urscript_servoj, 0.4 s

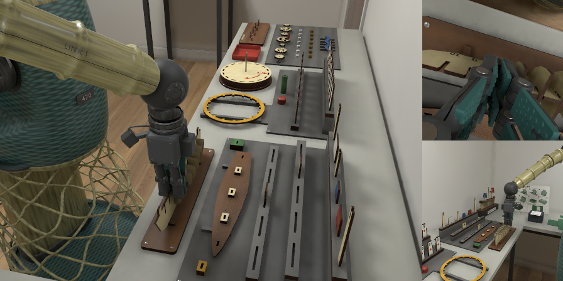R joints 140 34 39 127 -63 -56 47, 575 -139 66, 0 0 -100, -31 95 0, 4. Torso joints 486. Base. Camera 960 -615 591, -43 71 -56, 86 52 -1
servoj([2.4463, 0.6020, 0.6875, 2.2082, -1.0961, -0.9846, 0.8242])
rq_move(247)
set_torso([0.486])
set_base([0.000, 0.000, 0.0000])

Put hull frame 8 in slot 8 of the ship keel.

servoj([2.4455, 0.6002, 0.6854, 2.2088, -1.0983, -0.9817, 0.8259])
rq_move(224)
set_base([0.000, 0.000, 0.0004])
